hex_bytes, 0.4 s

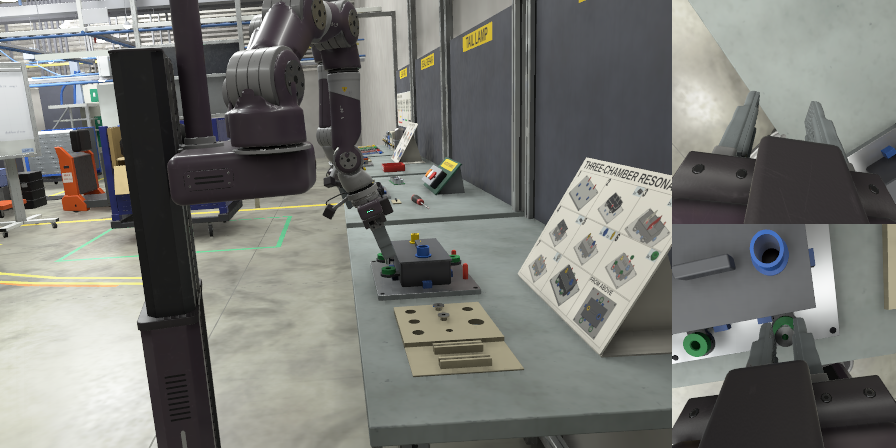R 95 321 1178, 34 94 -2, -1 -2 -100, 21. L 46 274 1539, 28 91 31, 74 0 -67, 50. Base. Camera 410, -1 21 98, 100 7 0

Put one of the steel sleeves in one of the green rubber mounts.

7CF7EF8A48027FE7E6E1B800800800800800800772800800800
